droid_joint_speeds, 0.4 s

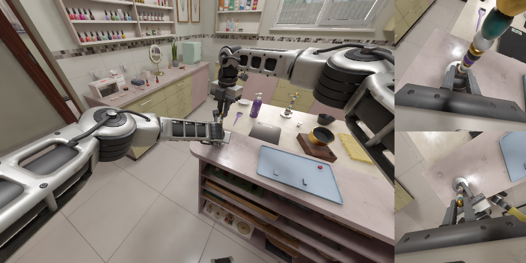R joints 102 20 -106 54 -74 87 -97, 586 -167 903, 0 0 -100, -78 -63 0, 16. L joints 85 -13 -118 56 -127 39 -107, 585 -165 769, 64 -32 -70, -45 -90 0, 23. Torso joints 310. Base. Camera 125 -9 1194, 77 -8 -64, -11 -99 0

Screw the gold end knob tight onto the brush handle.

[0.03, -0.01, -0.08, 0.00, 0.07, -0.03, 2.07, 0.90, 0.00, 0.00, 0.00, 0.00, 0.00, 0.00, 0.00, 0.84, 0.000, 0.000, 0.000, 0.000]
